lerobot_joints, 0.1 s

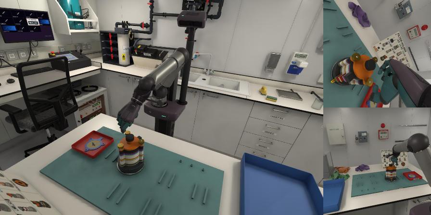R joints -64 31 -66 94 18 35 -14, 593 80 200, 4 -33 -94, 99 12 0, 20, tips 16 23 106, 17 71 107, 6 44 74, -10 40 66, -21 39 60. Torso joints 695. Base. Camera 1087 473 661, -81 -35 -47, -43 90 6
{"j1.pos": -64.0, "j2.pos": 30.7, "j3.pos": -66.4, "j4.pos": 93.5, "j5.pos": 17.8, "j6.pos": 35.1, "j7.pos": -13.7, "grip.pos": 21, "thumb_x.pos": 16.4, "thumb_y.pos": 22.5, "thumb_z.pos": 106.2, "index_x.pos": 16.7, "index_y.pos": 71.3, "index_z.pos": 107.5, "middle_x.pos": 6.5, "middle_y.pos": 43.7, "middle_z.pos": 74.0, "ring_x.pos": -9.8, "ring_y.pos": 40.0, "ring_z.pos": 65.6, "little_x.pos": -21.3, "little_y.pos": 38.6, "little_z.pos": 59.5, "t1.pos": 695.3, "forward.pos": 0.0, "left.pos": 0.0, "turn_left.pos": 0.0}

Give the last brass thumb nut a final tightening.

{"j1.pos": -66.6, "j2.pos": 34.2, "j3.pos": -69.4, "j4.pos": 94.8, "j5.pos": 17.2, "j6.pos": 35.2, "j7.pos": -7.4, "grip.pos": 21, "thumb_x.pos": 16.3, "thumb_y.pos": 22.3, "thumb_z.pos": 106.0, "index_x.pos": 16.8, "index_y.pos": 71.3, "index_z.pos": 107.5, "middle_x.pos": 6.5, "middle_y.pos": 43.8, "middle_z.pos": 73.7, "ring_x.pos": -9.8, "ring_y.pos": 40.0, "ring_z.pos": 65.1, "little_x.pos": -21.0, "little_y.pos": 38.6, "little_z.pos": 59.6, "t1.pos": 695.5, "forward.pos": 0.0, "left.pos": 0.0, "turn_left.pos": 0.0}
